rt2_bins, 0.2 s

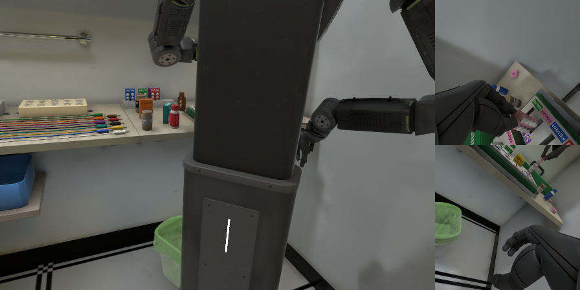R 259 -101 768, 0 0 -100, 91 42 0, 38, tips 13 14 104, 20 65 105, 6 65 105, -8 34 55, -18 33 50. L 514 106 927, 12 13 -98, -72 69 0, 0, tips 12 -31 105, 21 -42 105, 5 -42 106, -8 -36 47, -18 -35 43. Base. Camera -613 -113 1107, 89 30 -35, 34 -94 7

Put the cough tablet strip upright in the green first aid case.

0 128 128 128 128 128 128 133 128 128 128 128 128 128 128 128 128 128 128 128 128 128 128 129 127 126 130 129 134 253 128 128 128 128 128 128 128 128 128 128 128 128 128 128 128 128 128 128
